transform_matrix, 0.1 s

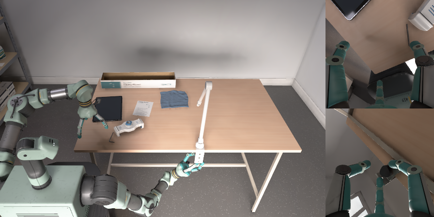R 380 -656 618, -3 -69 73, 3 73 69, 50, tips 0 -33 147, 28 17 147, -29 17 146. L 447 -71 815, 0 0 -100, 0 -100 0, 142, tips 0 82 147, 71 -41 147, -71 -41 147. Camera -525 -430 1712, 78 -2 -62, -1 -100 1
right matrix: 0.999 0.030 -0.033 0.380 -0.044 0.726 -0.686 -0.656 0.003 0.687 0.727 0.618; gripper: 0.050; thumb: 0.000 -0.033 0.147; index: 0.028 0.017 0.147; middle: -0.029 0.017 0.146
left matrix: 1.000 0.001 -0.002 0.447 0.001 -1.000 0.002 -0.071 -0.002 -0.002 -1.000 0.815; gripper: 0.142; thumb: 0.000 0.082 0.147; index: 0.071 -0.041 0.147; middle: -0.071 -0.041 0.147

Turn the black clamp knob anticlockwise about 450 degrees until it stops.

right matrix: 0.923 0.245 -0.295 0.379 -0.384 0.596 -0.705 -0.653 0.003 0.765 0.644 0.622; gripper: 0.039; thumb: 0.000 -0.027 0.145; index: 0.020 0.012 0.145; middle: -0.022 0.013 0.144
left matrix: 1.000 0.001 -0.003 0.447 0.001 -1.000 0.002 -0.071 -0.003 -0.002 -1.000 0.815
